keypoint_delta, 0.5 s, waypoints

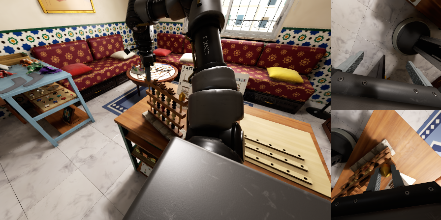R -94 276 613, 0 100 0, -30 0 95, 26. L -328 365 -7, 0 100 0, 96 0 -27, 110. Base. Head -62 40. Camera 1339, 0 64 77, 100 0 0

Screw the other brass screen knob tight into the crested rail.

R500500500485500506513500494 L500500500500500501499500500 B500500500 E504501
